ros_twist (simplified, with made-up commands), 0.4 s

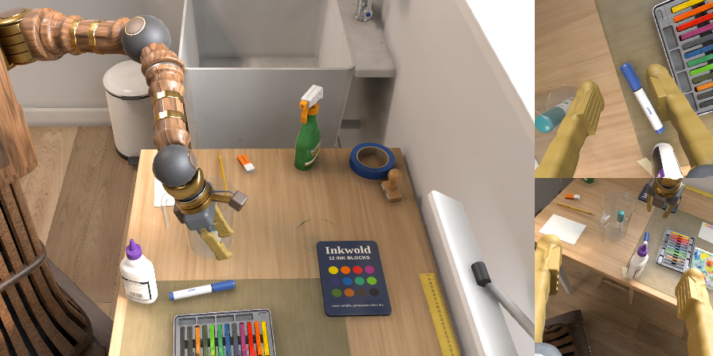R 377 -30 398, 37 79 -49, 87 -48 -11, 100. L 640 250 156, 27 25 -93, 67 -74 0, 40. Camera 1199 -274 1062, -47 54 -69, 74 68 3

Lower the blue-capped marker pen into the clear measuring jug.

right_twist: {linear: {x: 0.000, y: 0.000, z: 0.000}, angular: {x: 0.00, y: 0.00, z: 0.00}}
right_gripper: {position: 0.100}
left_twist: {linear: {x: -0.035, y: -0.029, z: -0.189}, angular: {x: -0.04, y: 0.04, z: 0.46}}
left_gripper: {position: 0.043}
